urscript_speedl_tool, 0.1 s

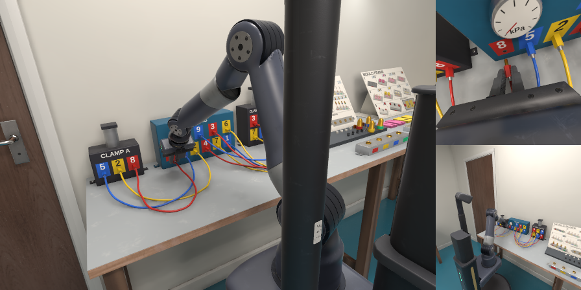R -191 343 860, -31 76 57, 88 1 47, 15. Base. Camera 398, -2 33 94, 100 7 0

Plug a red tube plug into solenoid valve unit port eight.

speedl(in_tool([0.026, 0.010, 0.027, 0.03, 0.00, -0.04]), a=5)
rq_move(255)
set_base([0.000, 0.000, 0.00])
